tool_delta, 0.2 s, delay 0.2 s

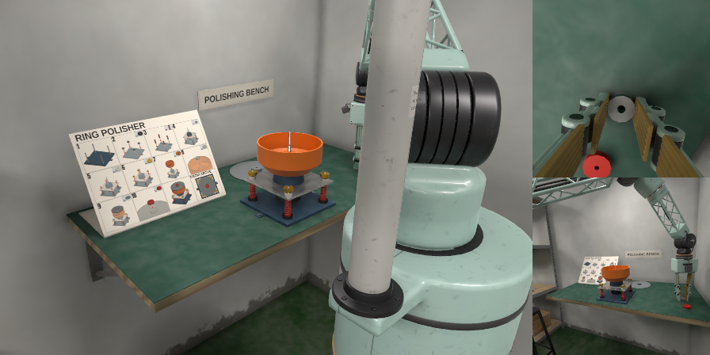R 369 599 1562, 0 100 0, 47 0 88, 34. Base. Camera 625, 0 39 92, 100 -1 0

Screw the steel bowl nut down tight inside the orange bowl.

R514450462500500476488 B500500500
